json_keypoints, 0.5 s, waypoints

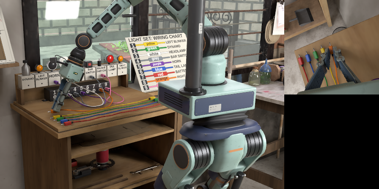R 392 459 56, -1 43 -90, 100 3 0, 12. Camera -1146 883 530, 85 -45 -26, -46 -89 1
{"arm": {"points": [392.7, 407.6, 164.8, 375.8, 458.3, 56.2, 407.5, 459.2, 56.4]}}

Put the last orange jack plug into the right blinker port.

{"arm": {"points": [407.6, 352.1, 247.6, 404.6, 404.3, 139.1, 424.4, 401.7, 139.2]}}
